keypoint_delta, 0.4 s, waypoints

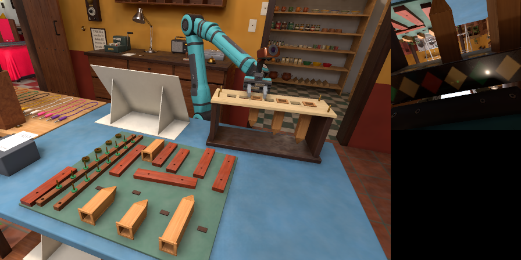R 252 254 799, -23 15 -96, 97 0 -23, 48. Base. Camera 1248, 2 47 88, 100 -4 0

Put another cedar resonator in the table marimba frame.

R485428464481515516467521506 B501499500
